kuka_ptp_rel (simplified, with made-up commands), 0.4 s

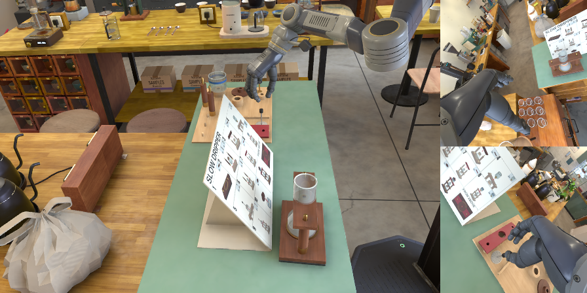R joints -34 74 97 102 -36 -79 -81, 509 -290 1054, 0 0 -100, 99 12 0, 21, tips 15 29 124, 24 65 125, 6 65 125, -10 40 66, -21 39 59. L joints 92 94 -42 110 98 -98 21, 362 369 1349, 0 0 -100, -100 0 0, 96, tips 15 12 123, 21 -106 124, 4 -106 125, -13 -107 122, -28 -104 102. Torso joints 736. Base. Camera 827 661 1613, -14 -79 -60, -97 24 -8

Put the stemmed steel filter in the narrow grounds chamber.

R: PTP_REL {A1 3.22, A2 -2.63, A3 2.10, A4 -2.54, A5 3.23, A6 0.74, A7 -2.76}
R: GRIP(21.4)
L: PTP_REL {A1 0.03, A2 -0.02, A3 0.01, A4 -0.02, A5 0.00, A6 -0.01, A7 -0.05}
